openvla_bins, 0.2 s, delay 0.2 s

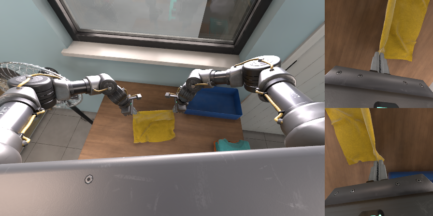R 77 14 828, -24 45 86, -6 -89 45, 2. L -172 26 821, 24 43 87, 5 89 -45, 2. Base. Camera 854, 0 -48 -88

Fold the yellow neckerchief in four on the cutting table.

127 121 144 135 128 129 0 128 121 144 134 128 129 0 128 128 128
